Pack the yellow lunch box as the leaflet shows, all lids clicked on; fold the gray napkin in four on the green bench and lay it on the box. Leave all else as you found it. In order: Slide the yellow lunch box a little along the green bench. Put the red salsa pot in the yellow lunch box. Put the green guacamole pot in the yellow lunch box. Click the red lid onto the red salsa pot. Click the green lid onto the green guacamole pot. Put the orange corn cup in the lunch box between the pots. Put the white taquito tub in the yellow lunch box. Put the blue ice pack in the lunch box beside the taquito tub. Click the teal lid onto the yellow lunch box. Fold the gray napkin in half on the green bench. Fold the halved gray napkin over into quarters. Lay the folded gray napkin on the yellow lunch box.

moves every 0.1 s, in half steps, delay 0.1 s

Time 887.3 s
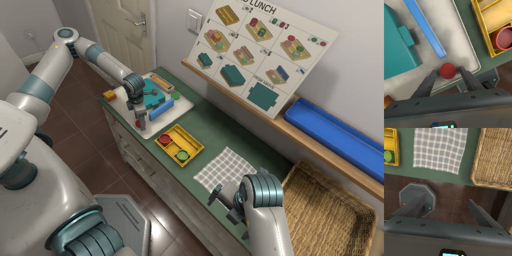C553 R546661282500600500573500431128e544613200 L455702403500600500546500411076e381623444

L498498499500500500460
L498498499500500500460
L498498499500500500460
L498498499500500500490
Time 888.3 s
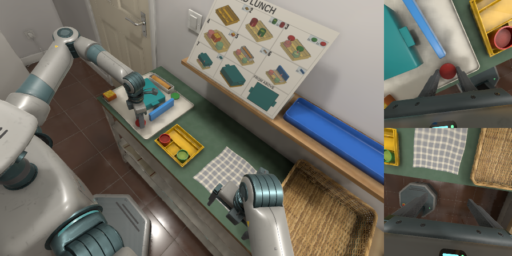C553 R546661282500600500573500431128e544613200 L455700403499600500544500410053e381622443

L516420486500538500500e518456488
L530430475500546500500e535460487
L540442468500550500500e550466485
L551458460500550500500e567480484
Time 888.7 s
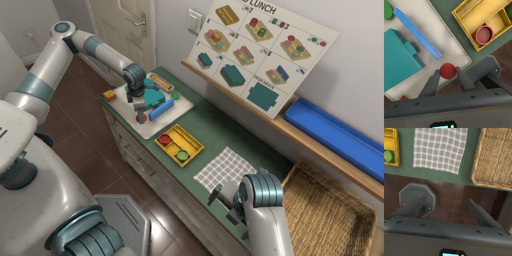C553 R546661282500600500573500431128e544613200 L458688400500600500525500403053e383615442

L556472456500552500500e571484483
L559484452500552500500
L562492451498552499500
L562496449499552498500
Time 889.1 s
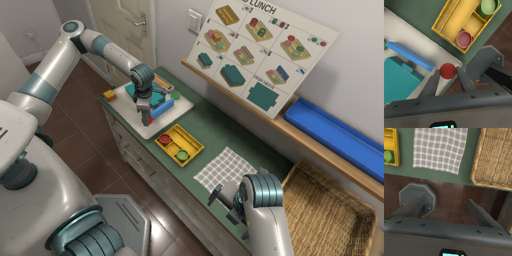C553 R546661282500600500573500431128e544613200 L467683394499600501497501400053e394612439

L564498450499552498500
L564500450501552498500
L564500450501552498500
L562504451501550498500
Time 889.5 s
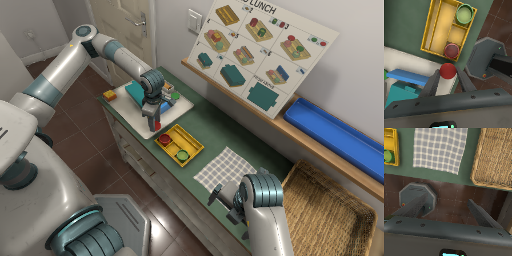C553 R546661282500600500573500431128e544613200 L478683386500600500469500405053e407613435

L557508454501546498500
L546512463500534500500
L533516472
hold
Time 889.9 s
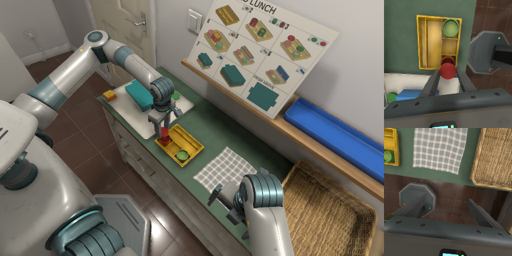C553 R546661282500600500573500431128e544613200 L487685379500600500448500415053e419615431

L507506491
L501500496499500498500
Le501496498
hold
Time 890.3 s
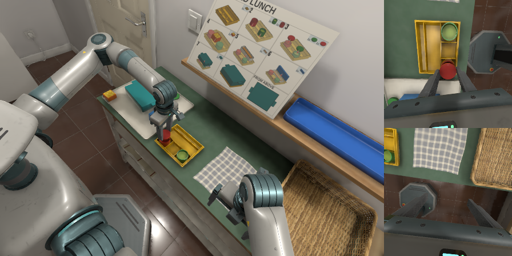C553 R546661282500600500573500431128e544613200 L489686377500600500446500416053e422616429

hold
hold
hold
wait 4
L498516501502500501500
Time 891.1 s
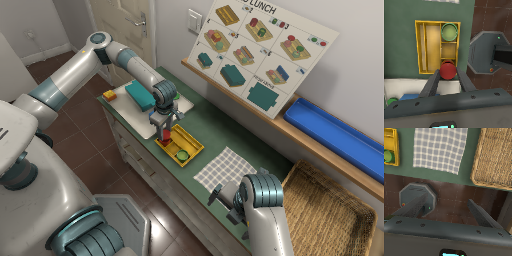C553 R546661282500600500573500431128e544613200 L489686377500600500446500416053e421615429

L498532501
L498538501
L498534501
L498524501
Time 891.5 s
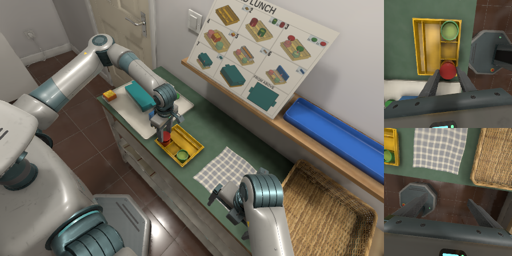C553 R546661282500600500573500431128e544613200 L489691377500600501446500416053e422617429

L496518499
L496516499
L498516501
L498520501
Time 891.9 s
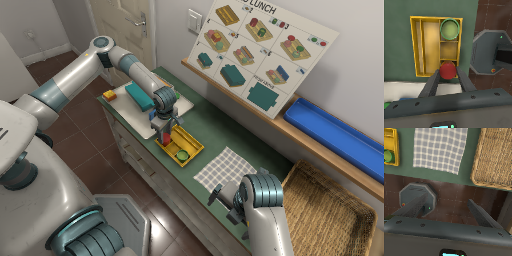C553 R546661282500600500573500431128e544613200 L489693377500600501446501416053e422619430

L498524501
hold
hold
L498522501
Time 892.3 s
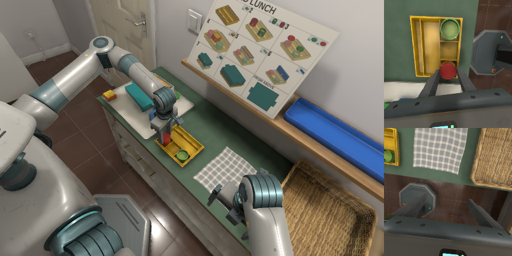C553 R546661282500600500573500431128e544613200 L489694377500600501446501416053e422620430

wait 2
L498512501
L498502501
L498492501
L498482501
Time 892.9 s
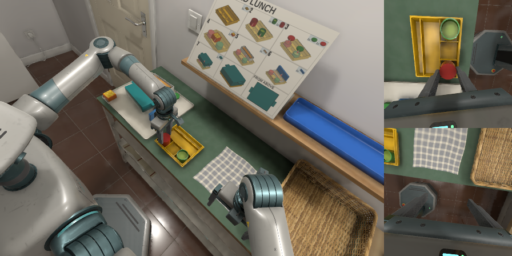C553 R546661282500600500573500431128e544613200 L489694377500600501446500416052e422620430

L496468499
L496460499
L496466499
hold
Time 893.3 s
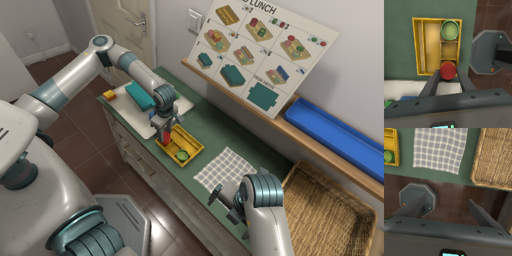C553 R546661282500600500573500431128e544613200 L489690377500600501446501416052e422618430

hold
L498496499
hold
hold
hold
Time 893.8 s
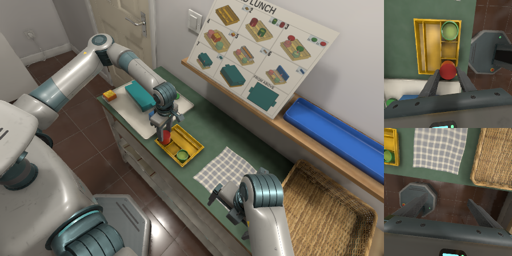C553 R546661282500600500573500431128e544613200 L489688377500600501446500416052e422617429

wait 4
L498510499
L498520499
L498526499e504512501
L498524501
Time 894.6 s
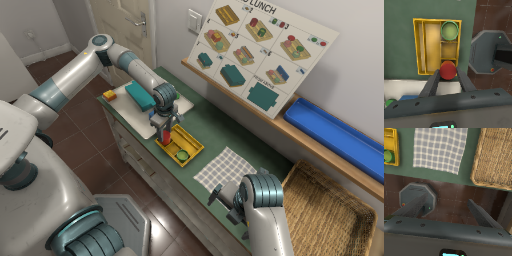C553 R546661282500600500573500431128e544613200 L489690377500600501446501416052e422618429

L496520501
L496514499
hold
L498504499
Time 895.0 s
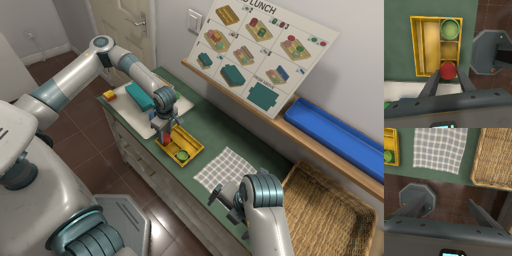C553 R546661282500600500573500431128e544613200 L489693377500600501446500416052e422619430

hold
hold
hold
L498500501500500500515
hold
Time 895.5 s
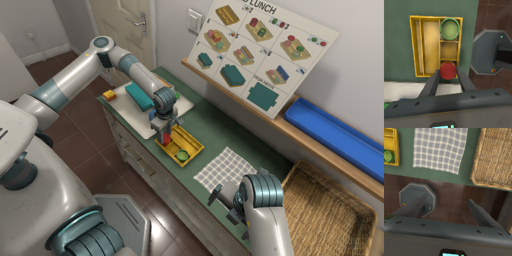C553 R546661282500600500573500431128e544613200 L489694377500600501446501416052e422620430

hold
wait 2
L498496499
L498490499
L498462506
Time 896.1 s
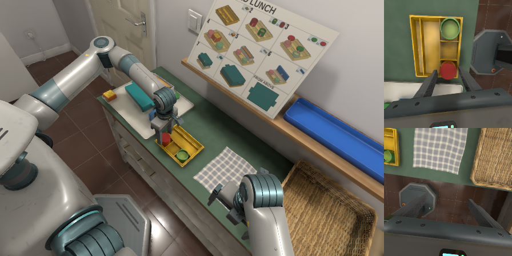C553 R546661282500600500573500431128e544613200 L489694378500600501446500416067e422620430

L499436518
L504432553499500498500
L506448589
L507470621499500498500e447500526
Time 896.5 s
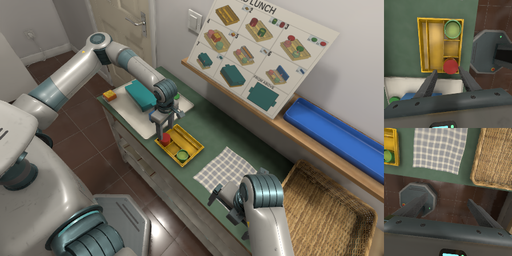C553 R546661282500600500573500431128e544613200 L489686382500600501446501416067e420616430

L509486636499500498500
L506494639499500496500
L500498639499500496500
L482498638499500496500
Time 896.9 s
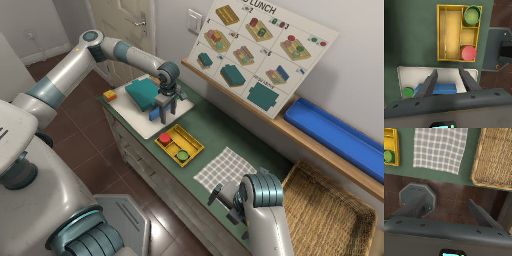C553 R546661282500600500573500431128e544613200 L491683403502600499446500416067e412617434

L464498635e434516527
L457498636499500498500e433514525
L464498635499500498500e447512518
L488498636
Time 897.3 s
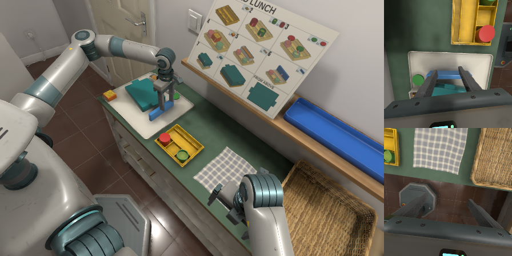C553 R546661282500600500573500431128e544613200 L487683424503600498446500416067e402620439

L514500635501500498500
L541502628501500496500
L556508618
L555520599501500496500
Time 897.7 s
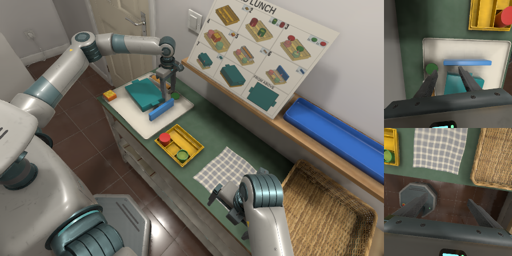C553 R546661282500600500573500431128e544613200 L489683445504600497446500416067e400622440

L544532579e564522481
L529536552501500498500
L515532529
L507522512
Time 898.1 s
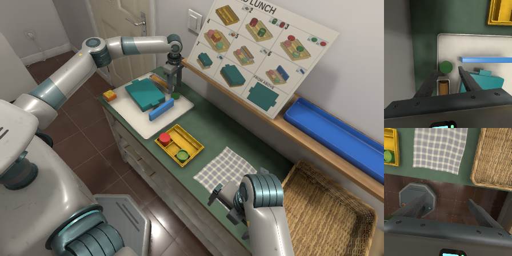C553 R546661282500600500573500431128e544613200 L496688458505600496446499416067e410626437

hold
hold
L498500499
hold
hold
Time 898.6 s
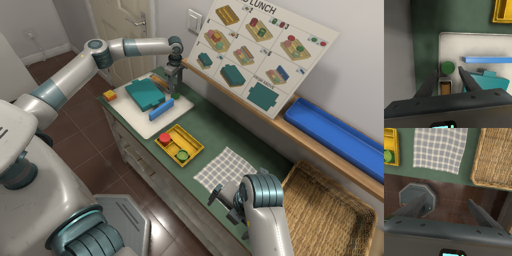C553 R546661282500600500573500431128e544613200 L497690459505600496446500416067e412627436

L498520499501498498494
L499540498
L499554498
L498554499
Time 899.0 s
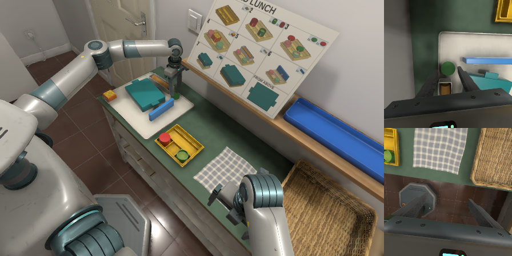C553 R546661282500600500573500431128e544613200 L497694458506600497446500416061e411629437

L498542499
L496532499
L496518499
hold
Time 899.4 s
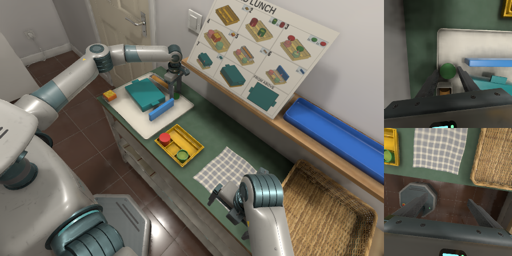C553 R546661282500600500573500431128e544613200 L497701458506600497446500416061e411633437

hold
L498502499
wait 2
L498502499498500499460
L498502499498500499460
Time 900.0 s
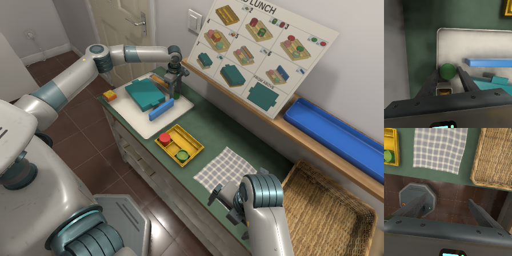C553 R546661282500600500573500431128e544613200 L497702458506600497446501416061e411634438

L498502499498500499460
L496502499500500500490
L496502499500500500490
L496500499499500502490
L497480497
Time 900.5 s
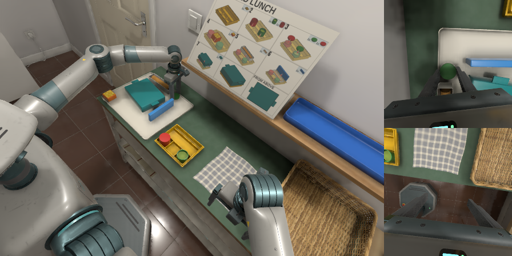C553 R546661282500600500573500431128e544613200 L497702459507600497446501416052e410634438

L495446496e506470493
L490412483e493450496
L476392460e477438502
L459404432e452444509
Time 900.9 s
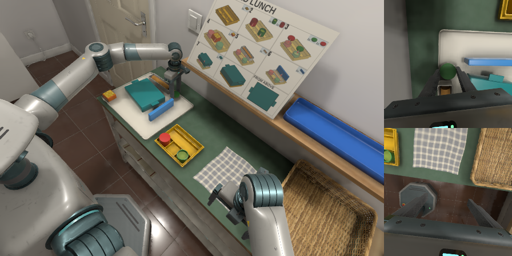C553 R546661282500600500573500431128e544613200 L497696458506600497446500416052e410630437

L441434406498500499500
L440466383
L452486368
L478494359
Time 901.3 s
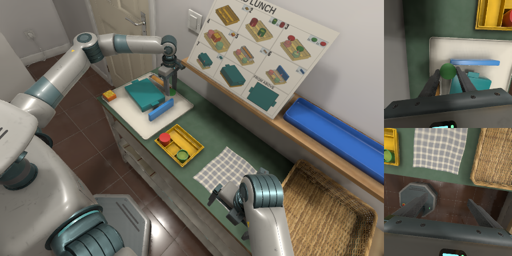C553 R546661282500600500573500431128e544613200 L490683445507600497447501415052e401623440

L508498355e526488491
L539498361e562486478
L566498371e588486467
L581498377e603490459
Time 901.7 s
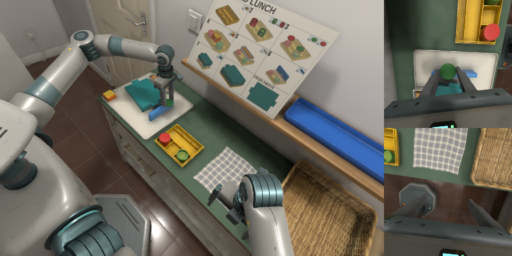C553 R546661282500600500573500431128e544613200 L490683423506600497447501415052e401621439

L582498378e607494453
L572498373e597492453
L553498365e586492454
L536496358e578488453
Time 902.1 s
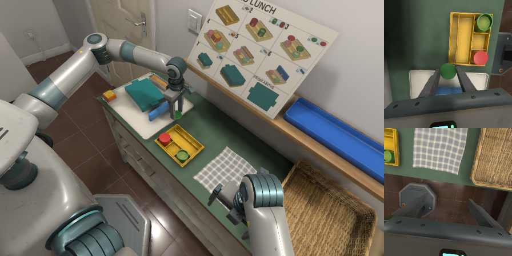C553 R546661282500600500573500431128e544613200 L502683404506600496447500415052e417619432

L524496355e574484450
L519498352
L517500353
L516502363
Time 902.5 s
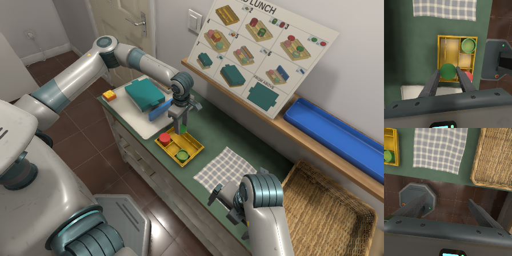C553 R546661282500600500573500431128e544613200 L508683381506600497447500415052e429616425

L514504379
L510510405
L506514433
L501514461
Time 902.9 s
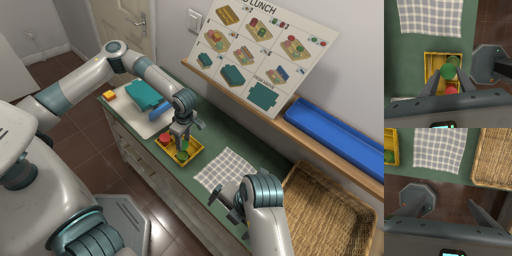C553 R546661282500600500573500431128e544613200 L511684361506600497447500415052e440615416

hold
hold
L499500498
hold
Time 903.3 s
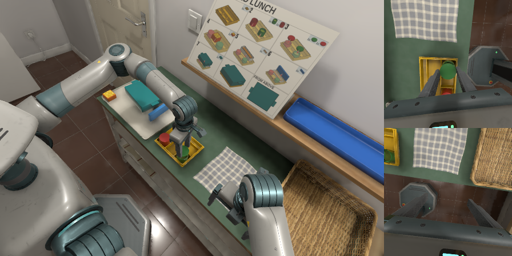C553 R546661282500600500573500431128e544613200 L511686356506600496447500415052e442616414

hold
hold
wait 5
L496516499
L496532499502500499500
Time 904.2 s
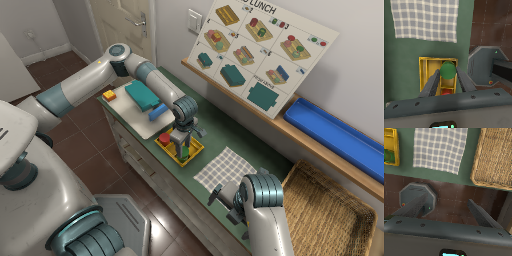C553 R546661282500600500573500431128e544613200 L511686356506600496447500415052e442616414

L496538499
L496532499
L496522499e504510499
L496518499e505506497
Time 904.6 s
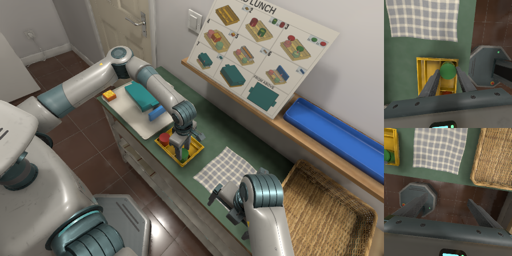C553 R546661282500600500573500431128e544613200 L511691356506600497447501415052e443619414

L498516499
L498518499
L498520499
L498524499
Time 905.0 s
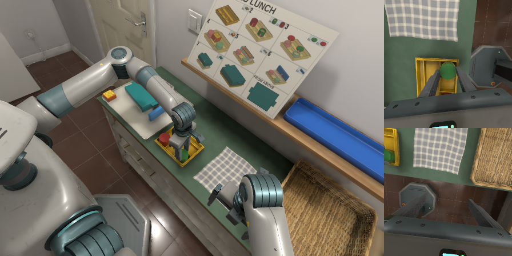C553 R546661282500600500573500431128e544613200 L511693356507600497447501415052e443619414

hold
L498524499
hold
hold
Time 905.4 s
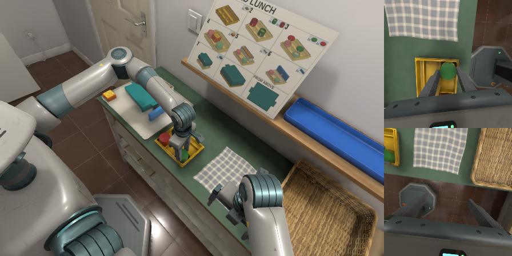C553 R546661282500600500573500431128e544613200 L511694356507600497447501415053e443620414

hold
L498510499
L496500499
L496490499
L496480499
L496466499
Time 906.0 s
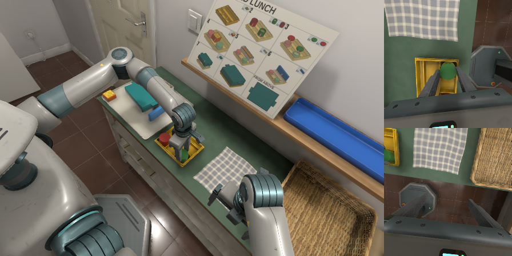C553 R546661282500600500573500431128e544613200 L511693356507600497447501415052e443620414

L496458499
L498468501
L498480501
hold
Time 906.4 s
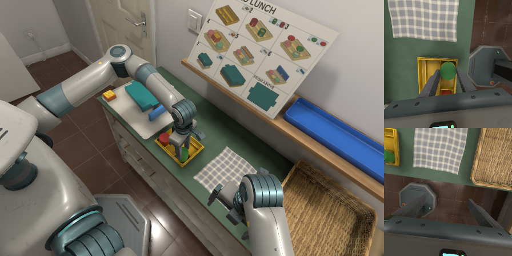C553 R546661282500600500573500431128e544613200 L511688356507600497447501416052e443617414

hold
hold
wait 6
L498510499
L498520499
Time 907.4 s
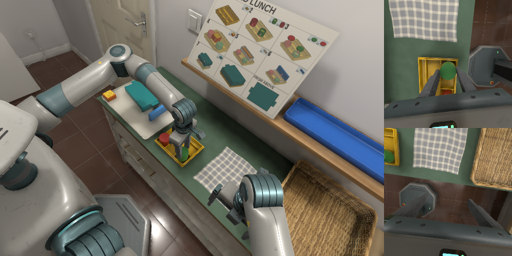C553 R546661282500600500573500431128e544613200 L511688356507600497447501415052e443617414

L498526499
L498524499
L498520499
L496514499
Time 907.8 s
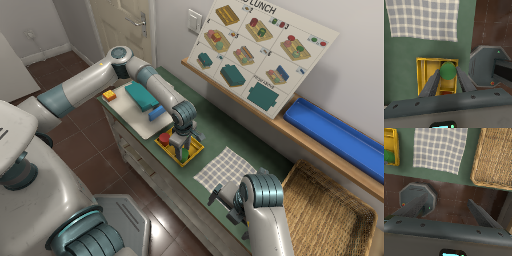C553 R546661282500600500573500431128e544613200 L511691356507600497447501415052e443619414

L496508499
hold
hold
L498500501
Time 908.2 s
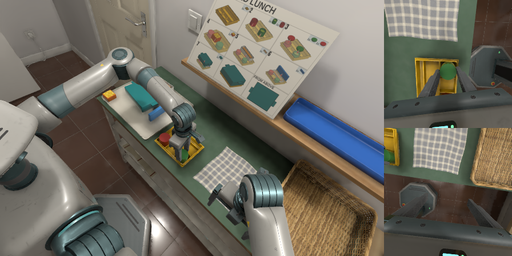C553 R546661282500600500573500431128e544613200 L511693356507600497447501416052e443620414

hold
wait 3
L498498499500500500515
hold
hold
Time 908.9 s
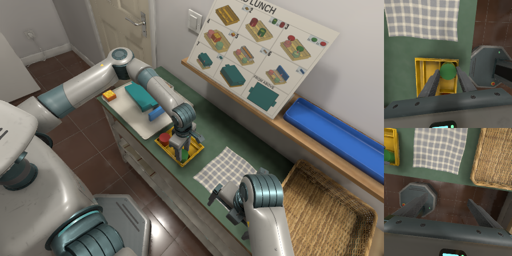C553 R546661282500600500573500431128e544613200 L511694356507600497447501416066e443620414

hold
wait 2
L493478502
L487446509500502500500e487466502
L466432526
